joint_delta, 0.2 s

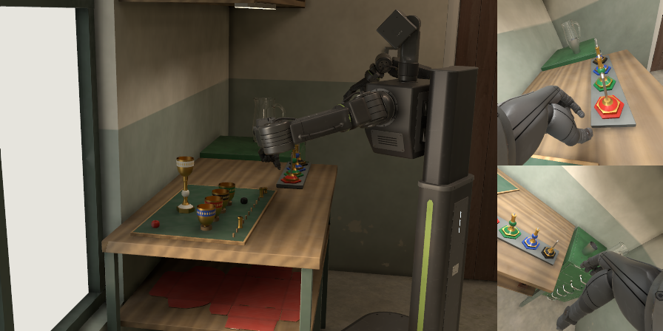R joints 143 88 -123 122 -91 70 -159, 441 -340 1030, 0 0 -100, 97 26 0, 81, tips 13 -10 103, 18 89 104, 3 90 105, -11 90 102, -24 88 86. L joints 63 62 -75 114 82 -46 21, 473 144 852, -19 -29 -94, -83 55 0, 12, tips 13 -20 104, 13 -53 105, 6 -36 62, -9 -34 55, -18 -33 50. Torso joints 647. Base. Camera -925 1950 1394, 63 -74 -23, -76 -65 1

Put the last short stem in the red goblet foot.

Rt500500500 L477570505560390522665496t500497500i500499500m500499500r500500500l500500500 B500500500
